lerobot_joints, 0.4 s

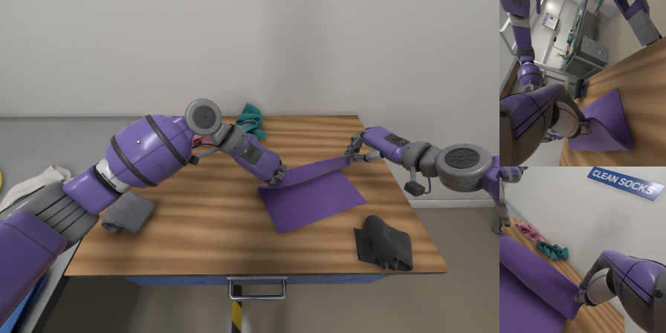R joints 101 77 -102 105 136 1 -57, 546 -280 904, 41 23 -88, 77 44 47, 0, tips 16 37 126, 17 53 126, 4 49 125, -12 47 122. L joints 77 26 -57 95 94 -69 -92, 466 -55 902, 31 -42 -85, 69 71 -10, 0, tips 19 -41 125, 16 -54 126, 4 -45 124, -13 -47 122. Torso joints 424. Base. Head 0 50. Camera 166 0 1302, 64 0 -77, 0 -100 0
{"right_j1.pos": 101.1, "right_j2.pos": 77.3, "right_j3.pos": -102.5, "right_j4.pos": 105.2, "right_j5.pos": 136.2, "right_j6.pos": 1.5, "right_j7.pos": -57.1, "right_grip.pos": 0, "right_thumb_x.pos": 16.0, "right_thumb_y.pos": 36.7, "right_thumb_z.pos": 125.9, "right_index_x.pos": 17.0, "right_index_y.pos": 53.3, "right_index_z.pos": 126.1, "right_middle_x.pos": 4.3, "right_middle_y.pos": 48.9, "right_middle_z.pos": 125.0, "right_ring_x.pos": -12.5, "right_ring_y.pos": 46.9, "right_ring_z.pos": 121.7, "left_j1.pos": 76.8, "left_j2.pos": 26.0, "left_j3.pos": -56.5, "left_j4.pos": 94.7, "left_j5.pos": 93.9, "left_j6.pos": -69.1, "left_j7.pos": -92.3, "left_grip.pos": 0, "left_thumb_x.pos": 18.5, "left_thumb_y.pos": -40.7, "left_thumb_z.pos": 125.1, "left_index_x.pos": 16.4, "left_index_y.pos": -54.3, "left_index_z.pos": 126.4, "left_middle_x.pos": 3.7, "left_middle_y.pos": -45.0, "left_middle_z.pos": 124.1, "left_ring_x.pos": -12.8, "left_ring_y.pos": -47.0, "left_ring_z.pos": 122.1, "t1.pos": 424.3, "forward.pos": 0.0, "left.pos": 0.0, "turn_left.pos": 0.0, "pan.pos": -0.1, "tilt.pos": 49.9}

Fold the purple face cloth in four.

{"right_j1.pos": 79.6, "right_j2.pos": 78.7, "right_j3.pos": -81.2, "right_j4.pos": 105.8, "right_j5.pos": 130.9, "right_j6.pos": 0.2, "right_j7.pos": -55.9, "right_grip.pos": 0, "right_thumb_x.pos": 18.0, "right_thumb_y.pos": 64.5, "right_thumb_z.pos": 114.9, "right_index_x.pos": 19.6, "right_index_y.pos": 35.2, "right_index_z.pos": 119.5, "right_middle_x.pos": 4.5, "right_middle_y.pos": 43.5, "right_middle_z.pos": 122.7, "right_ring_x.pos": -12.5, "right_ring_y.pos": 46.9, "right_ring_z.pos": 121.7, "left_j1.pos": 74.8, "left_j2.pos": 26.3, "left_j3.pos": -57.4, "left_j4.pos": 96.8, "left_j5.pos": 92.2, "left_j6.pos": -67.6, "left_j7.pos": -91.5, "left_grip.pos": 0, "left_thumb_x.pos": 18.0, "left_thumb_y.pos": -65.5, "left_thumb_z.pos": 114.3, "left_index_x.pos": 19.3, "left_index_y.pos": -36.2, "left_index_z.pos": 119.4, "left_middle_x.pos": 4.5, "left_middle_y.pos": -40.9, "left_middle_z.pos": 121.8, "left_ring_x.pos": -12.8, "left_ring_y.pos": -46.9, "left_ring_z.pos": 122.1, "t1.pos": 424.3, "forward.pos": 0.0, "left.pos": 0.0, "turn_left.pos": 0.0, "pan.pos": -0.1, "tilt.pos": 49.8}
